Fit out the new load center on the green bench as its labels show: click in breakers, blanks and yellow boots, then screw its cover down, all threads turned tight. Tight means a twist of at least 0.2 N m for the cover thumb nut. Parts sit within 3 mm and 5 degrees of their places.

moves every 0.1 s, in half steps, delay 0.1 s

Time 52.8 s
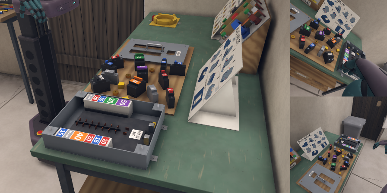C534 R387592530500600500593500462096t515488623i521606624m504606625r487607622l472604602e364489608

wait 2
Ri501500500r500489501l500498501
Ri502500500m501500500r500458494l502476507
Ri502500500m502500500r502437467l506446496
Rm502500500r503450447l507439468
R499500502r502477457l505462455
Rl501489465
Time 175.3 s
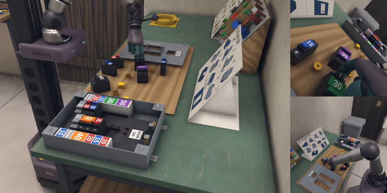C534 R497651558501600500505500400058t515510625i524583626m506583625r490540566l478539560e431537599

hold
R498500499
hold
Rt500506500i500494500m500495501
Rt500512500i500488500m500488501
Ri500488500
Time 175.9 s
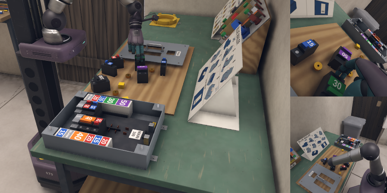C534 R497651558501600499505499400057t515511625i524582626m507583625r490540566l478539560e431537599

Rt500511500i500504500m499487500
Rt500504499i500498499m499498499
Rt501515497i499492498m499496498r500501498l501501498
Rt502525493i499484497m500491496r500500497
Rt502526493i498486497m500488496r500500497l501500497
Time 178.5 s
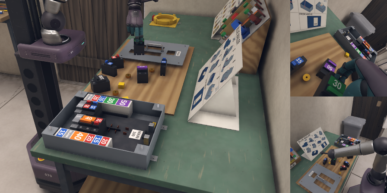C534 R496627554501600499505499400036t515521624i523572625m506572625r490542556l478542551e416530590

B501446501
B501441501
B500438500
B500439500
B500442501
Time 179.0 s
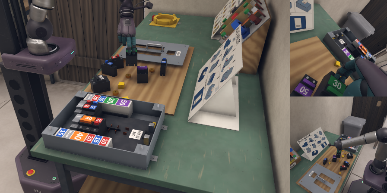C534 R488627524501600500506500400036t515521624i523572625m506572625r490542556l478542551e408530562

B500448501
B500456501
B501467500
B500480500
hold
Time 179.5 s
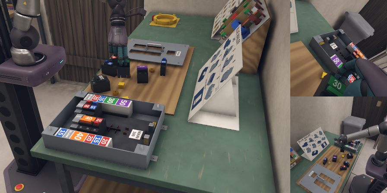C534 R481627500501600500506500400036t515521624i523572625m506572625r490542556l478542551e401530537

hold
hold
hold
hold
hold
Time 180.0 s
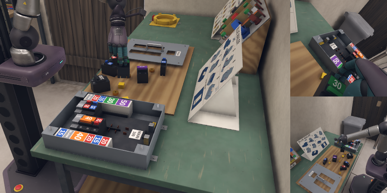C534 R481627501501600500506500400036t515521624i523572625m506572625r490542556l478542551e401530536

hold
hold
R495490487500502500500
R491484472500506500500
R482482442500512500500
R474486414501516498500
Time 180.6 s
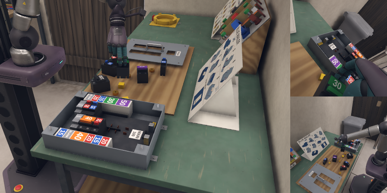C534 R481627499500600500505500400036t515521624i523572625m506572625r490542556l478542551e400530535

R465490382501520498500
R458494357501522498500
R453498339500524500500
R452502337500524500500
R457508354500522500500
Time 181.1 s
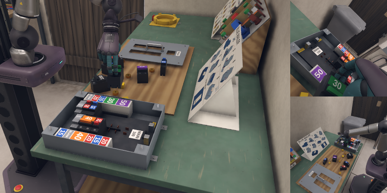C534 R474625474501600500490500400036t515521624i523572625m506572625r490542556l478542551e401530530

R464514379498520499500
R473514412499516497500
R480514441498512499500
R488506468
hold
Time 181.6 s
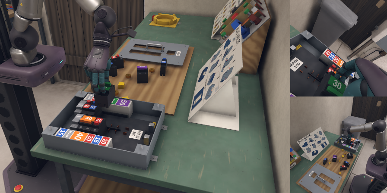C534 R467628450501600500477501403036t515521624i523572625m506572625r490542556l478542551e409532525

hold
hold
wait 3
R499498502
hold
R499498502
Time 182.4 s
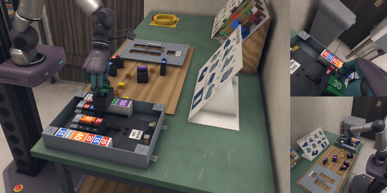C534 R466629448501600500475500403036t515521624i523572625m506572625r490542556l478542551e410533525

hold
R497498501
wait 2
R497514501498500499500
R498532504496500500500
R499550506492500503500
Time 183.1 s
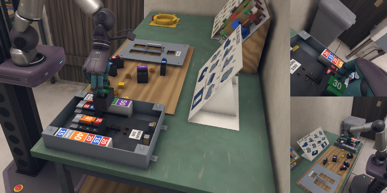C534 R466630449501600499475499403036t515521624i523572625m506572625r490542556l478542551e410533525

R499558508489498504500
R496560505490500502500
R493556501493500501500
R494538499496500500500
hold
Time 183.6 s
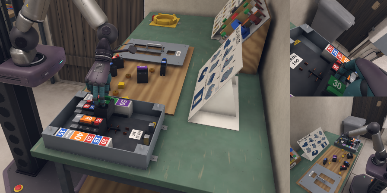C534 R466643449499600493476493403036t515521624i523572625m506572625r490542556l478542551e419537528

hold
hold
hold
R497500501
R496506500
R496510498497500501500
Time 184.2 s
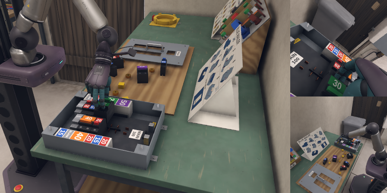C534 R466644449499600492476492403036t515521624i523572625m506572625r490542556l478542551e421538528

R496512498
R499508502
R499506506
R499504506503500499500
R497504501508500497500
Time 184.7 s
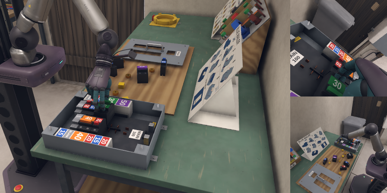C534 R466647450499600491476491403036t515521624i523572625m506572625r490542556l478542551e422540529

R496506494512500497500
R497506492513500495500
R497508492512500497500
R496510494
R497510497
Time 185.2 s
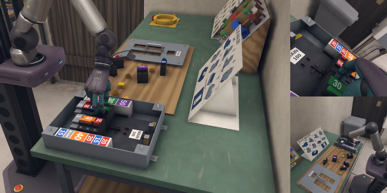C534 R465648449501600499476499403036t515521624i523572625m506572625r490542556l478542551e422539525

R496512498
R498514499
R497520501
R497524501i498483496m500488497r500501500
R497528501i499484497m500487496
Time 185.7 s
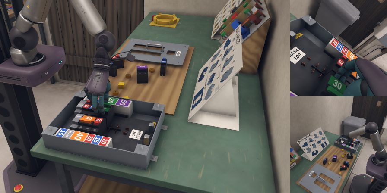C534 R465649448501600500476500403036t514520624i523572625m506571625r490542556l478542551e422539524

R497534501
R497538501
R499542502
R502500496500500500500
hold
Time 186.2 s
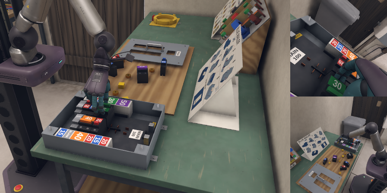C534 R465649448502600499476500403036t514520624i524571625m506571625r490543556l478542551e423540524

hold
hold
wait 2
R501492498
R501484498
R501484498
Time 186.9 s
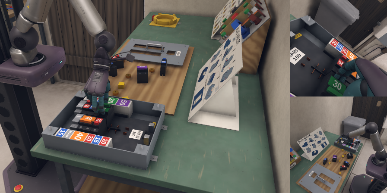C534 R465649448502600499475500403036t514520624i524571626m506571625r490543556l478542551e422539524

hold
hold
R497498501500500500500
hold
hold
